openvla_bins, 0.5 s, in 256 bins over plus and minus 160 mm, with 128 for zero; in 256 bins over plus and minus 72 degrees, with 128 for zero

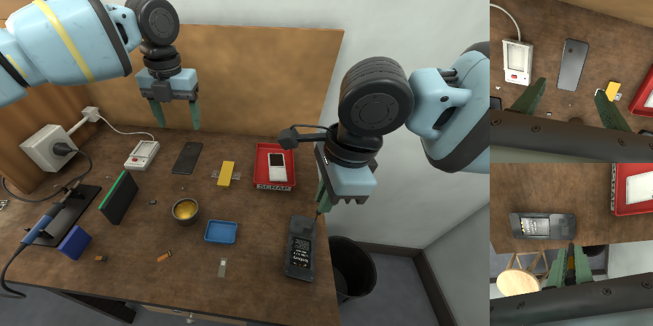R 144 71 392, -1 71 71, 0 -71 71, 12. L -158 -97 512, 0 71 70, 99 9 -9, 76. Base. Head 8 45. Camera 411, 0 -71 -71

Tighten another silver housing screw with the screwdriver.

128 126 126 128 65 65 0 128 128 128 128 128 128 177 128 128 128 128 128
